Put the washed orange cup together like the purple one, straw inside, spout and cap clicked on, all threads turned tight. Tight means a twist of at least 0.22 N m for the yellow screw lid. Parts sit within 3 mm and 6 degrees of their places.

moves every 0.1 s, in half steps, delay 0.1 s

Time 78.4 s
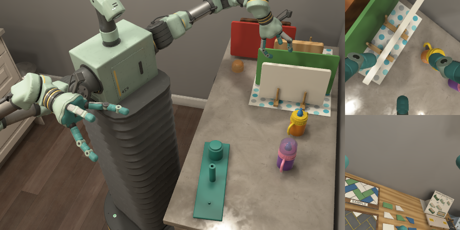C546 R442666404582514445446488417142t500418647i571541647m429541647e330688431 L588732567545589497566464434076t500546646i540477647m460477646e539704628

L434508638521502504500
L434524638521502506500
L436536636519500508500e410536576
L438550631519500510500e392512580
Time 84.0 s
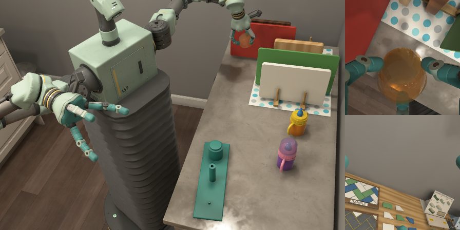C546 R442666404582514445446488417142t500418647i571541647m429541647e330688431 L565757622529595513563492423056t500536646i531482646m468482646e496712660

L546402384494504479500
L549414378490504485500
L554428371487504489500
L558442367485504494500
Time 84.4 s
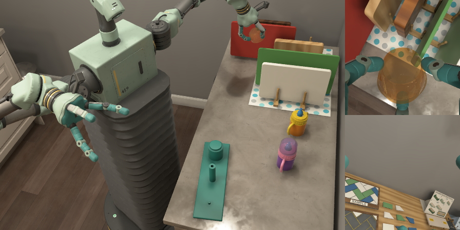C546 R442666404582514445446488417142t500418647i571541647m429541647e330688431 L573739602542590511559481422056t500536646i531482646m468482646e513708652

L559458361483504496500
L559472357484504500500
L561488357484502504500e598510381
L561502357487502511500e587504378
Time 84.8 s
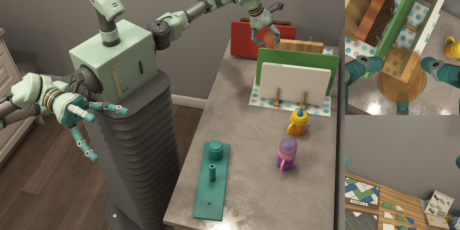C546 R442666404582514445446488417142t500418647i571541647m429541647e330688431 L584731577545589501557472423056t500536646i531482646m468482646e534709635

L561520359490502519500e575490373
L559536361493504529500i481512493e568484366
L560556367498502534500e556488365
L557574375500500538500
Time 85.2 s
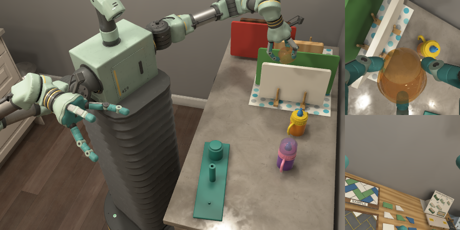C546 R442666404582514445446488417142t500418647i571541647m429541647e330688431 L595734551534594495559474424056t500536646i531482646m468482646e549708612

L550594388504500538500
L544614403506500536500
L532626426507500529500
L525628449506500521500
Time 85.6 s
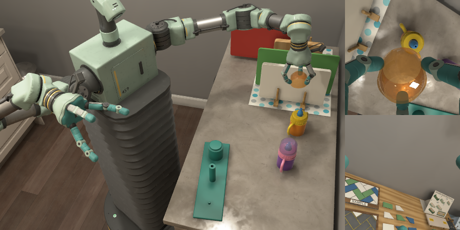C546 R442666404582514445446488417142t500418647i571541647m429541647e330688431 L604749529511599497563491423056t500536646i531483646m469482646e556709586

L513608470503500512500
L506580485501500506500
L502542496500500502500
hold
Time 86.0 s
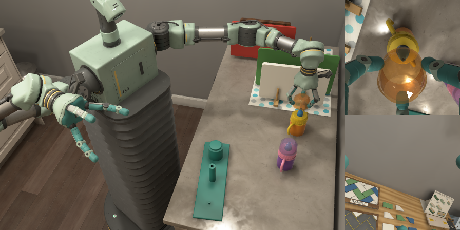C546 R442666403582514445446488417142t500418647i571541647m429541647e330688431 L607770522500600500564500423056t500536646i531483646m469482646e557717572

hold
hold
L502518504498500498500
L507538505
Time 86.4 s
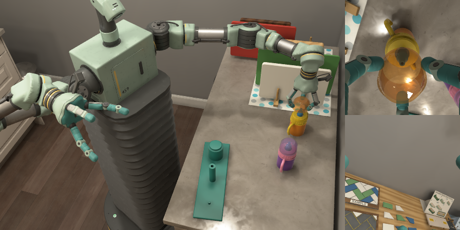C546 R442666404582514445446488417142t500418647i571541647m429541647e330688431 L607772521500600500564500423056t500536646i531483646m469482646e557718571

L507552505
L504546504
L500528502
hold
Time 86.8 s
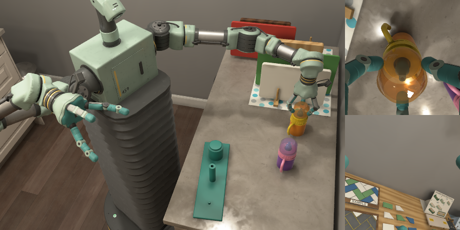C546 R442666404582514445446488417142t500418647i571541647m429541647e330688431 L609780522500600499564499423056t500536646i532482646m468482646e557722570

hold
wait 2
L496498502
hold
L496500502
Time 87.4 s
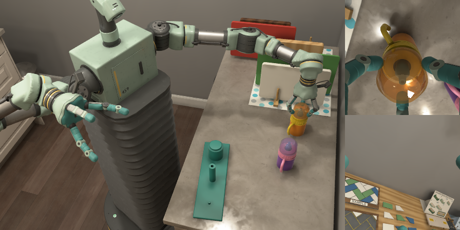C546 R442666404582514445446488417142t500418647i571541647m429541647e330688431 L609781522500600499564499423057t500536646i532482646m468482646e556723570

L496504500
L496508500498500502500
L496510500
L498512502
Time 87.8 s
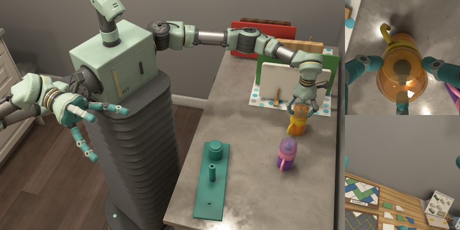C546 R442666404582514445446488417142t500418647i571541647m429541647e330688431 L609782522500600499564499423057t500536646i532482646m468482646e556724570

L498512502
hold
L496496502
hold
